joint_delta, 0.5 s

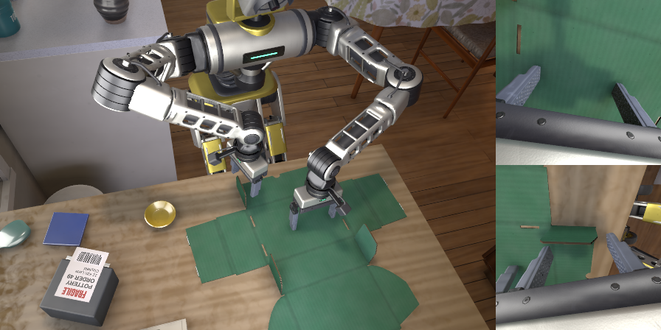R joints 125 35 -127 125 -73 62 -27, 341 -131 69, 0 0 -100, -97 -24 0, 78. L joints 95 13 -106 86 -92 73 -108, 481 11 16, 14 0 -99, -2 -100 0, 104. Torso joints 296. Base. Camera 882 -389 952, -53 26 -81, 36 93 6

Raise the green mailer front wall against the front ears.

R436499505481442493513500 L491498494496495491499500 B500500500
